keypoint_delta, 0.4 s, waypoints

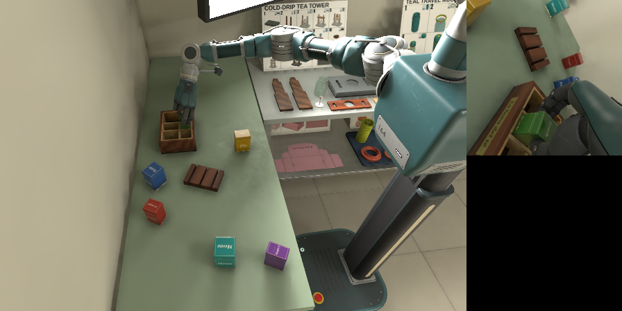R -181 691 816, -34 94 -4, 13 1 -99, 31, tips 15 24 124, 23 70 125, 6 70 125, -10 43 56, -22 42 51. Base. Camera 787, 0 74 67, 100 0 0

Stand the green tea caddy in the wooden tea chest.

R501510500501501486497501516t501516496i499492498m500491497r500500500l500500500 B500500500
